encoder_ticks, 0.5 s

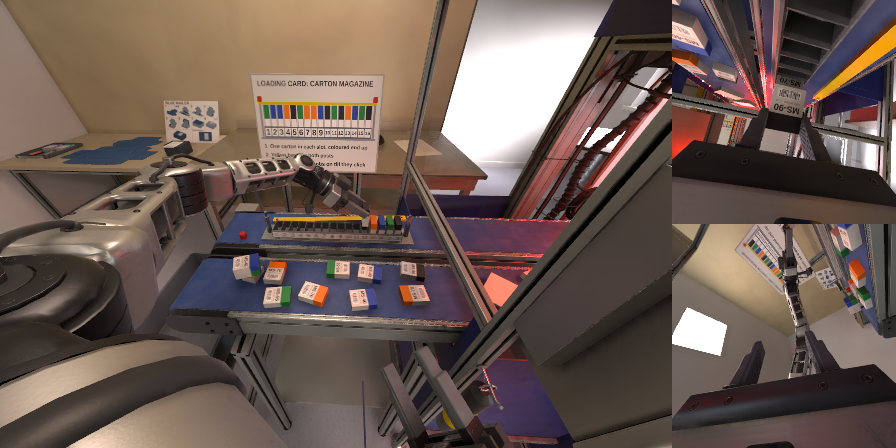R joints 17 45 -83 132 -103 -28 56, 252 43 1054, 47 84 26, -24 40 -88, 57. L joints 72 57 -84 64 139 -51 -75, 594 305 1006, 44 -69 -57, 84 55 -1, 43. Torso joints 486. Base. Head 36 38. Camera 110 51 1372, 64 46 -61, 59 -81 0
2238,2557,1108,3550,871,1732,2690,57,2869,2699,1097,2777,3634,1468,1190,43,486,0,0,2048,2457,2480

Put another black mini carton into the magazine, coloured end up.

2238,2557,1108,3550,871,1732,2690,57,2799,2663,1126,2723,3651,1480,1123,38,486,0,0,2048,2456,2480
